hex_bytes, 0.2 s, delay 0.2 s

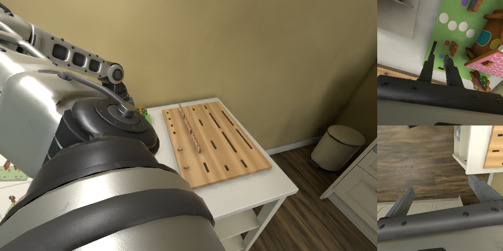R 305 172 113, 0 100 0, -44 0 90, 110. L -227 394 472, 0 100 0, -41 0 91, 24. Base. Head 64 39. Camera 519, 0 63 78, 100 0 0

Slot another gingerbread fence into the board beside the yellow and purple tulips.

8008008008008008000006EB7C680280180E9E2C81800800800800800
